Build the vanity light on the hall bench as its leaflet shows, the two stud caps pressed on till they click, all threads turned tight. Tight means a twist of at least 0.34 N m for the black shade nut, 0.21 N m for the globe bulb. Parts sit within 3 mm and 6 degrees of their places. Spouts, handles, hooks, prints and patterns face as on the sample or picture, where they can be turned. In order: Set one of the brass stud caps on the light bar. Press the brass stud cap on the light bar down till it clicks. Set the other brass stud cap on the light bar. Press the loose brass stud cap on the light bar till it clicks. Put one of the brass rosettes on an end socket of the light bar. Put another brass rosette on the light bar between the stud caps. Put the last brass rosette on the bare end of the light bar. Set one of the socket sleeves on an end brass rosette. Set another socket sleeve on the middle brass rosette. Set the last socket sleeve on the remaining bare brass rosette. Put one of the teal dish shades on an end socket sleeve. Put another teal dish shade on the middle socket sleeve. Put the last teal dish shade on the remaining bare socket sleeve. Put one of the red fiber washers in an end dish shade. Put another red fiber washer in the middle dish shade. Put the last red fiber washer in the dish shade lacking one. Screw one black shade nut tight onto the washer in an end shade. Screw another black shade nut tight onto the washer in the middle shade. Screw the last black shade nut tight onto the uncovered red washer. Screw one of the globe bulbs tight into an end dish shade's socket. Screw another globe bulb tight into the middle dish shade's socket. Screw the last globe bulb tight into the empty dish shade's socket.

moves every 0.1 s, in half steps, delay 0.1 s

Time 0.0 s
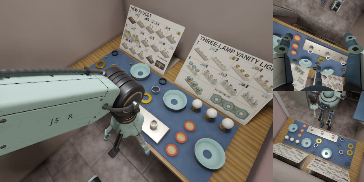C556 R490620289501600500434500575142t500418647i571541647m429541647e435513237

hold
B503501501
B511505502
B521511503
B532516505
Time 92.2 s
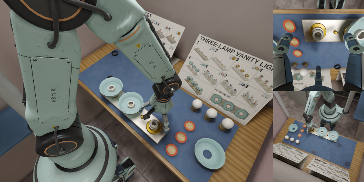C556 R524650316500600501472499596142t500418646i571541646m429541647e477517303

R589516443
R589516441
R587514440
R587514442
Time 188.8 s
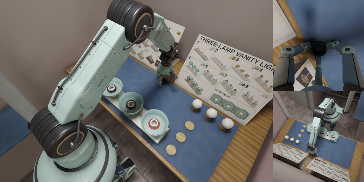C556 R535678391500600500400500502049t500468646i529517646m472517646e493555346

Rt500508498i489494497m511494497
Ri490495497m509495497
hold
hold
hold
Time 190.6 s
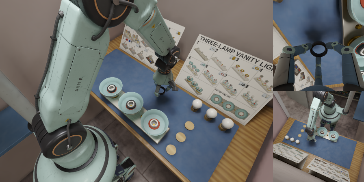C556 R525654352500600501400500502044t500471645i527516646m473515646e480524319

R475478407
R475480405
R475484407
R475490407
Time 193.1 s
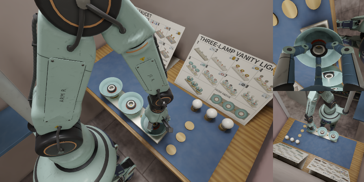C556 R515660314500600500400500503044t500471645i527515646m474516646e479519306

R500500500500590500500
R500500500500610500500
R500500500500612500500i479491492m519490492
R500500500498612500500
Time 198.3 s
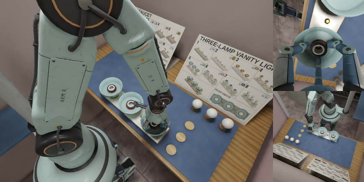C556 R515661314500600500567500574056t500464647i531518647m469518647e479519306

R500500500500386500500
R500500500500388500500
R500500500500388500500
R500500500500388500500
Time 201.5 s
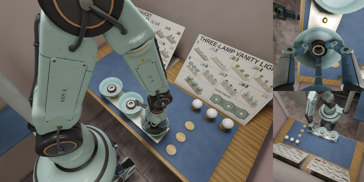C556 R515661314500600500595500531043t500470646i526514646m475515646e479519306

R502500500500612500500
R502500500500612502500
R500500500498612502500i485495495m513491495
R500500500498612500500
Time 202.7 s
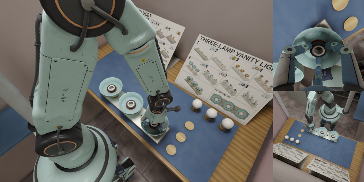C556 R515661314500600501443501418043t500470646i525515646m474515646e480520306

R500500500498604500500i487493495m515491494
R500500500500566500500
hold
hold
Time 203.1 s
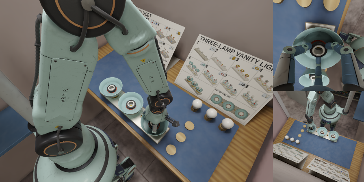C556 R515662314500600500406500465043t500471646i525515646m474515646e480520306

hold
R500500500500498500500t500506498i493497498m507495497
R500500500500488500500t500499500i499500500m501500500
R500500500500450500500t500498500i502501500m498501500
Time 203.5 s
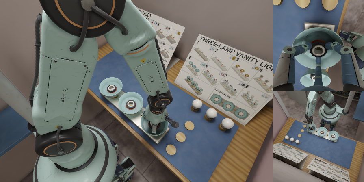C556 R515662314500600500408500462045t500470646i526516646m473515646e480520306

R500500500500410500500t500496500i504501500m497502500
R500500500500390500500t500496500i504502500m497503500
R500500500502386500500i503501500
R500500500502388500500t500498500
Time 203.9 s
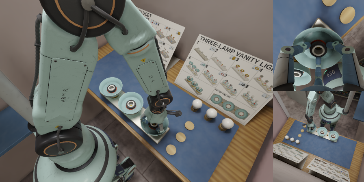C556 R515661314500600500459500409053t500465646i530517646m470517646e480520306

R500500500500390500500i501501500
R500500500500388500500t500499500i501501500m499500500
R500500500502386500500
R500500500502388500500
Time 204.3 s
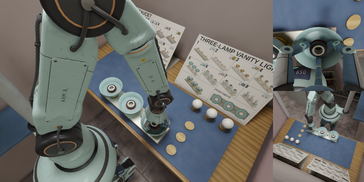C556 R515661314500600500539500408056t500464646i531518646m469518646e480520306

R500500500500388500500
R500500500500388500500
R500500500502386500500
R500500500502388500500
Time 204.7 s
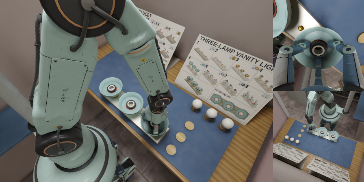C556 R515661314500600500595500469056t500464646i531518646m469518647e480520306

R500500500500390500500
R500500500500388500500
R500500500500386500500
R500500500502386500500
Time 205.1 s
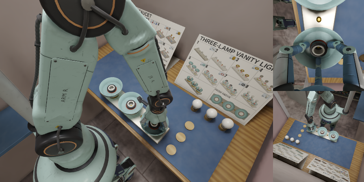C556 R515661314500600500587500549056t500464646i531518646m469518647e480520306

R500500500502388500500
R500500500500388500500
R500500500500388500500
R500500500500388500500
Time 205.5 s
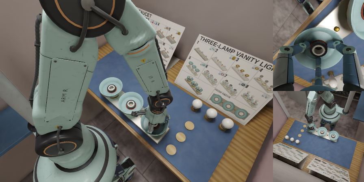C556 R515661314500600500521500598056t500464646i531518646m469518647e480520306

R500500498500388500500
R500500500502386500500
R500500500502386500500
R500500500500388498500
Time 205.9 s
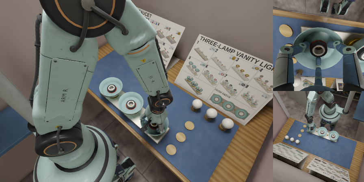C556 R515661314500600500442499581056t500464646i531518646m469518647e480520306

R500500500500388498500
R500500500500388500500
R500500500500394500500
R500500500500432500500
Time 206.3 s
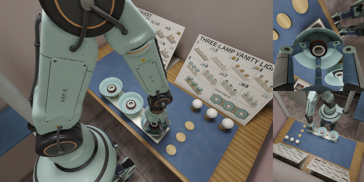C556 R515661314500600500401500513056t500464646i531518646m469518647e480520306

hold
hold
hold
R500500500500502500500t500505500i496497500m504498500
R500500500500506500500
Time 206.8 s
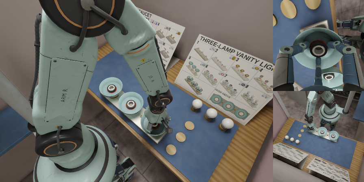C556 R515661314500600500400500503056t500464646i531518646m469518647e480520306

R500500500500512500500m504498500
R500500500500522500500t500504500i496498500m504498500
R500500500500558500500t500505499i493496498m507496498
R500500500500596500500t500516494i479489491m521488491
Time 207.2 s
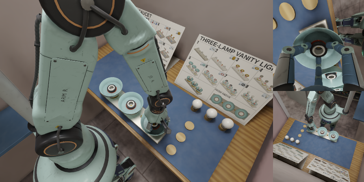C556 R515661314500600500402500518046t500469647i527515646m473516647e480520306

R500502500500614500500t500525488i468483482m531481482
R500500500500618500500t500523489i471484483m529482483
R500500500500618500500t500521491i473485486m526483486
R500500500500620500500t500519492i474486487m525484487
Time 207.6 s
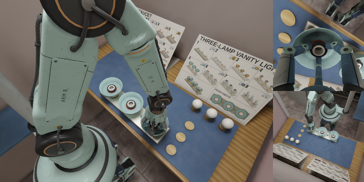C556 R515662314500600500448500585042t500472646i526514646m475516646e480520306

R500500500500618502500i475487487m524484487
R500500500500620502500i475487488m523485488
R502500500498618500500t500518493
R502500500498618500500
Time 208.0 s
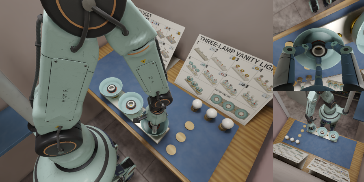C556 R514662314500600501532500595042t500471646i526514646m475516646e480520306

R502500500500620500500
R502500500500618500500i476488488m522485488
R502500500500620500500
R502500500498618500500
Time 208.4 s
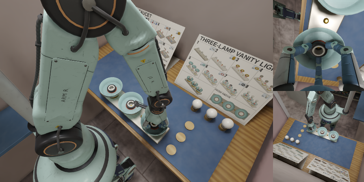C556 R514662314500600500590500545043t500471646i526514646m475515646e480520306

R502500500498618500500i476489489m521486489
R500500498500618500500
R500500498500618500500
R500500498500620500500
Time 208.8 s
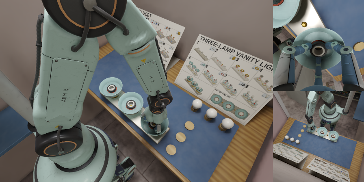C556 R514662314500600500586500449043t500471646i526514646m475515646e480520306

R500500498500618500500
R500500498498614500500
R500500498498594500500
R500500500500568500500
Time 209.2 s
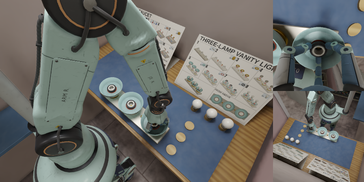C556 R515662314500600500519500402043t500471646i526514646m474515646e480520306

R500500498500554500500
R500500498500552500500
R500500500500554500500
R502500498500552500500m520484489
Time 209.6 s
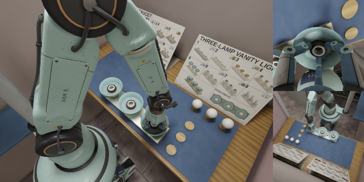C556 R514662314500600501478501402043t500471646i527512646m476516646e480520306

R502500498498540502500i474492488m519482489
R500500500500492500500
Ri472494488m517480489
hold
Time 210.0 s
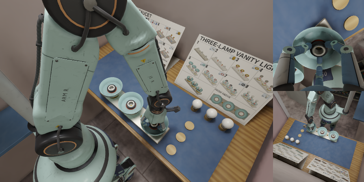C556 R514662314501600501468501405043t500471646i527513646m476516646e480520306

hold
hold
R500500500500508500500t500520492i473491488m520482489
R500500500498514502500
R500500500498518502500
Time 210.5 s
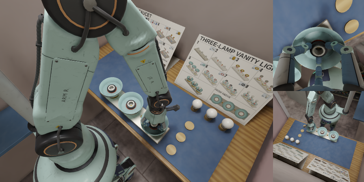C556 R514662314500600501466501406043t500471646i527513645m475516646e480520306

R500500500500516500500
R500500500500512500500i472493488m519479489
hold
Rt500519492i471495488m517478489
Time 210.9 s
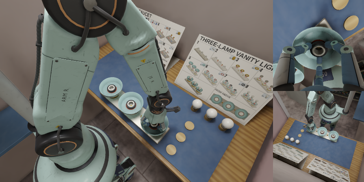C556 R514662314500600500459500409043t500471646i528512646m477517646e480520306

hold
Rt500518493i473494489m517480490
Rt500509497i487496496m509491496
R500498498t500499500i500500501m500500501
R500496498t500498500i502501500m498501500
R502494500t500496500i503503500m496502500
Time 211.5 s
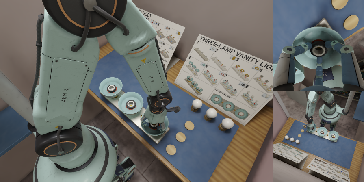C556 R514662314500600500459500409046t500469646i529512646m476518647e480520306

R500482500500484500500t500490500i508507500m489504500
R500468500500454500500t500490500i507507500m488504500
R506452498500424500500t500493500i504506500m492502500
R518438499502402500500t500498500m497500500
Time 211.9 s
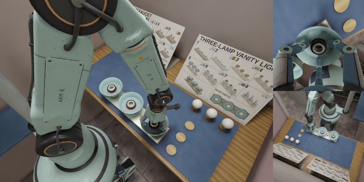C556 R515657314500600500480500402065t500459646i536518646m466522647e474516304

R536438500502390500500
R556448501500386500500m500499500
R572466502500384500500
R578480500500386502500
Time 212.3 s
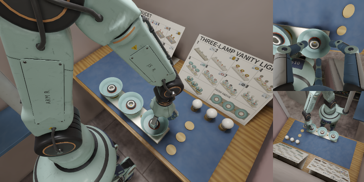C556 R524644314501600500558500419067t500458646i536521646m464521647e471515301

R580490498500386500500
R582498498502386500500
R582504500502386500500
R582506500500386498500
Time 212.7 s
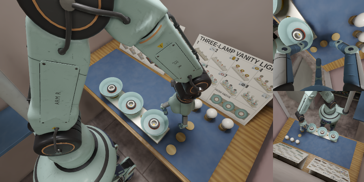C556 R541642314499600500599501490067t500458646i536521646m464521647e482520302

R582506498500384498500
R580508500502386498500
R582508500502384498500
R582508500502384498500
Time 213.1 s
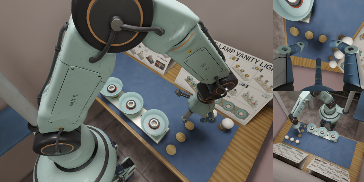C556 R559644314500600500572500569067t500458646i536521646m464521647e494528303

R582508500500386498500
R582508500500386498500
R580508498502386498500
R582510498502384498500
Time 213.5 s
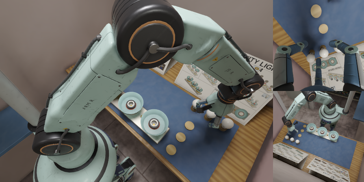C556 R577645313500600500496500600067t500458646i536521646m464521647e506538303

R580514500500386498500
R580518500500384498500
R576528500502398498500
R570538500502414498500
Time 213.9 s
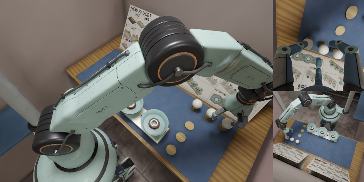C556 R594649313499600500422500563067t500458646i536521646m464521647e517553303

R552544501500442498500
R526542499500476498500
R508530500
R500512500
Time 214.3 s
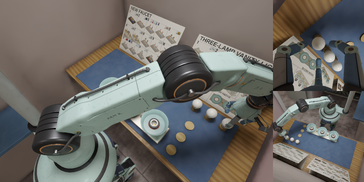C556 R603657313499600500406499533067t500458646i536521646m464521647e523564302

hold
R500500500500500500500
hold
hold
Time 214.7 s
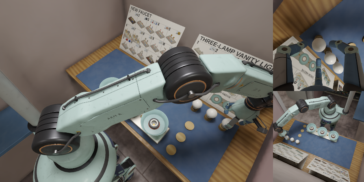C556 R603658313500600500406500533067t500458646i536521646m464521647e523564303

hold
R498530500t500507500i494497500m506496500
R496558498t500512500i490494500m510494500
R498550498t500511500i490494500m510494500
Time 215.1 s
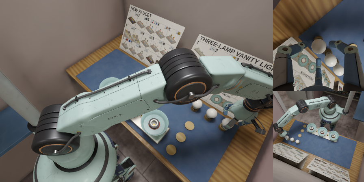C556 R603664313500600500406500533056t500465646i532518646m468518647e524567303

R500522500t500502499i496498499m504498499
Rt500503500i497498500m503498500
R498502500i497498499m503498499
Rt500506499i493496498m508496498
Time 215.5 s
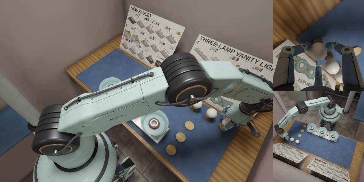C556 R603667313500600500406500533046t500470646i527515646m473515647e524568303

Rt500506498i492496497m509495497
Rt500507498i492496498
hold
hold
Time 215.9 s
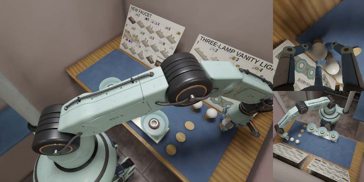C556 R602667313500600500406500533043t500471646i526515646m474515646e524568303

R500482500t500510497i487493495m513492495
R500460500t500513495i484490493m517490493
R494432500m516490493
R484414499t500512496i485491494m515491494
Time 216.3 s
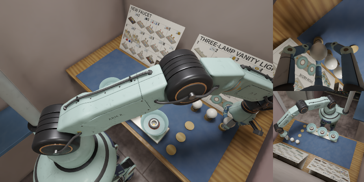C556 R602659313500600500406500533042t500472646i525515646m475515646e522563302

R462412500500498500500t500511496
R440422501500494500500
R418438502500490500500
R406456501500490502500
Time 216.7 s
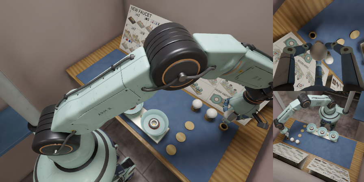C556 R590643313501600500404501529042t500471646i525515646m475515646e511544302

R400474501500490502500
R398486503500488502500
R396490503500488502500i486492494
R394492500500488502500
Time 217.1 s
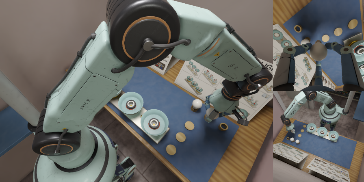C556 R568639313501600500402500521042t500471646i525515646m475515646e495529302

R396494501500488502500
R396494501500490502500
R396494501498490502500
R394496500498488502500
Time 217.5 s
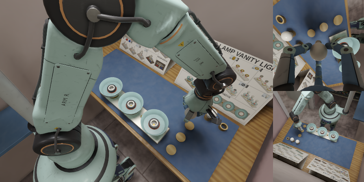C556 R545637314501600500401501513042t500471646i525515646m475515646e480519302

R396500503500488502500
R396504501500488500500
R402514501500488500500
R408526501500490502500
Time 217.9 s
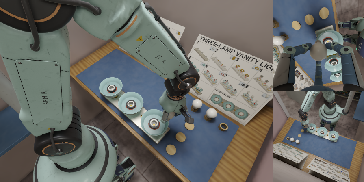C556 R523639314501600500400501504042t500471646i525515646m475515646e465512300

R442534501500492502500
R472534501500492502500
R492522500
hold
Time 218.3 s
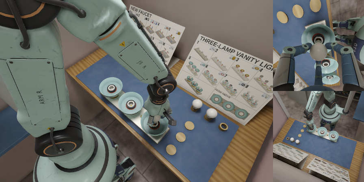C556 R514645314500600500400500499042t500471646i525515646m475515646e465512300

hold
hold
hold
R502506500
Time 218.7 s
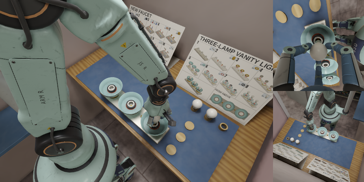C556 R514645314500600500400500499042t500471646i525515646m475515646e465513300

R502514500
R502516500
R500516500
R500518498
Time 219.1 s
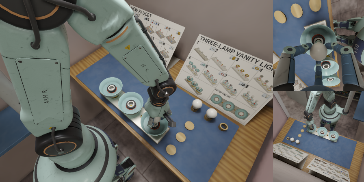C556 R514648314500600500400500499042t500471646i525515646m475515646e468514302

R500518500
R500512500
hold
hold
R500504500500546500500t500512496i485491495m516490494
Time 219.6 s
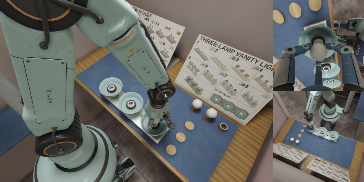C556 R515651314500600500400500499041t500472646i525515645m475515646e470514302

R500504500500594500500
R500504500500612500500
R500504500500614500500
R500504500500614500500
